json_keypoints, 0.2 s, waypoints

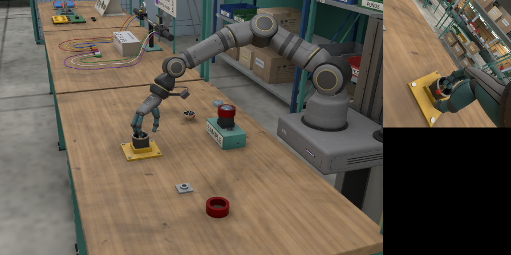R 622 -119 65, 2 0 -100, 95 32 2, 38, tips 12 13 104, 20 63 105, 6 64 104. Base. Camera 887 1089 653, -29 -86 -42, -95 32 2
{"arm": {"points": [619.5, -119.8, 185.2, 594.5, -128.6, 64.7, 649.4, -110.2, 65.9], "thumb": [12.5, 13.1, 104.4], "index": [19.7, 63.4, 104.7], "middle": [5.6, 63.9, 104.4]}, "base": [0.0, 0.0, 0.000]}

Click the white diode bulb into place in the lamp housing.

{"arm": {"points": [620.6, -119.1, 170.0, 591.9, -128.8, 50.1, 648.6, -109.7, 49.9], "thumb": [12.7, 13.5, 104.3], "index": [19.8, 66.0, 105.1], "middle": [5.7, 65.1, 105.4]}, "base": [0.1, -0.1, 0.000]}
